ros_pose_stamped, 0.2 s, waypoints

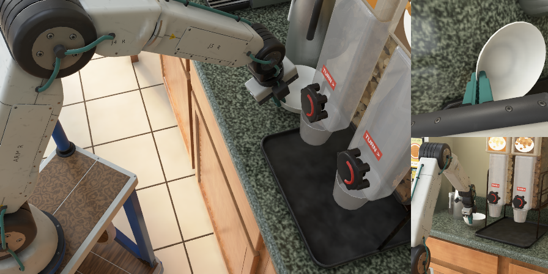R 595 544 968, 20 31 -93, 49 79 37, 3. Camera 762 -145 1773, -28 51 -81, 88 47 -1
pose: {position: {x: 0.5955, y: 0.5442, z: 0.9679}, orientation: {x: 0.269, y: 0.945, z: 0.180, w: 0.053}}
gripper: {position: 0.0026}

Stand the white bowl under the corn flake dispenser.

pose: {position: {x: 0.5955, y: 0.5442, z: 0.9847}, orientation: {x: 0.269, y: 0.944, z: 0.183, w: 0.053}}
gripper: {position: 0.0004}
